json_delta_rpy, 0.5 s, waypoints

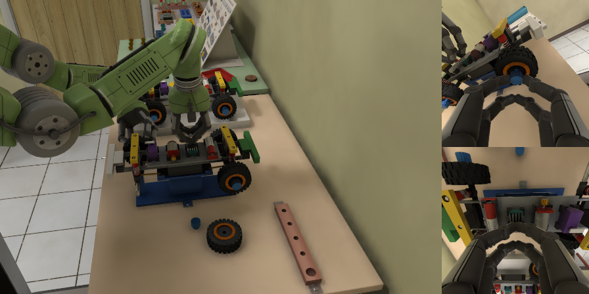R 487 93 164, 2 16 -99, -100 0 -2, 0, tips 18 -4 144, 18 5 145, -18 5 145, -18 -4 145. L 358 193 80, 21 -90 -38, -86 2 -51, 16, tips 19 17 147, 18 -15 145, -18 -6 143, -18 5 143. Base. Camera 431 -670 670, 14 80 -58, 99 -17 0

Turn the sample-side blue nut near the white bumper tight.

{"right": {"position": {"x": -1.9, "y": -0.7, "z": -10.0}, "rotation": {"roll": 0.4, "pitch": 0.6, "yaw": 0.1}, "thumb": {"thumb_x": 0.1, "thumb_y": 28.2, "thumb_z": -19.9}, "index": {"index_x": 0.0, "index_y": -40.5, "index_z": -31.8}, "middle": {"middle_x": 0.0, "middle_y": -41.1, "middle_z": -32.1}, "ring": {"ring_x": 0.0, "ring_y": 40.8, "ring_z": -32.1}}, "left": {"position": {"x": 6.3, "y": 0.9, "z": 8.0}, "rotation": {"roll": 11.6, "pitch": -32.5, "yaw": -9.8}, "grip": 0.02, "thumb": {"thumb_x": 0.1, "thumb_y": -1.4, "thumb_z": -0.4}, "index": {"index_x": 0.0, "index_y": 2.1, "index_z": -0.2}, "middle": {"middle_x": 0.0, "middle_y": 1.0, "middle_z": -0.5}, "ring": {"ring_x": 0.0, "ring_y": -1.0, "ring_z": -0.5}}, "base": {"forward": -0.3, "left": 0.1, "turn_left": 0.0}}
